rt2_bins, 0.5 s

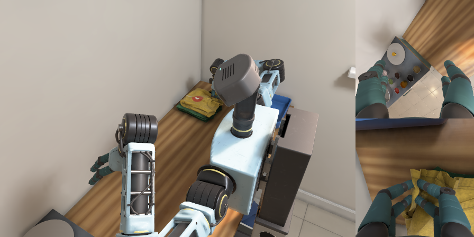R 335 -621 61, -1 -20 -98, 5 98 -20, 0, tips 18 -6 127, 19 10 128, -19 6 127, -19 -10 129. L 298 310 401, 42 3 -91, -75 -56 -37, 112, tips 19 66 131, 19 -66 131, -19 -66 131, -19 67 131. Base. Camera -82 653 987, 37 -68 -63, -89 -45 -4

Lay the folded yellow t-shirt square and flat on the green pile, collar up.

0 128 132 130 164 145 126 212 128 101 141 128 163 150 128 165 150 128 91 151 128 128 128 128 128 128 0 128 128 128 128 128 128 128 128 128 128 128 128 128 128 128
